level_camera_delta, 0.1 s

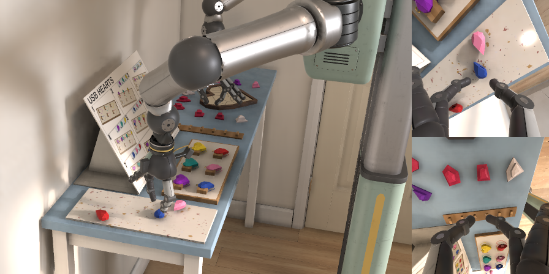R 59 777 1861, 3 99 -16, 97 -7 -22, 19, tips 0 -19 144, 23 103 129, 0 18 146, -23 99 132. L -78 812 1275, -3 100 4, 56 5 -83, 33, tips 0 26 145, 23 -103 129, 0 -25 146, -23 -103 129. Base. Camera 1669, 2 44 90, 100 -5 0

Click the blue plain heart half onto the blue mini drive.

R500500500500500500501t500500500i500500500m500499500r500505496 L500502500t500500500i500499500m500500500r500500500 B500500500
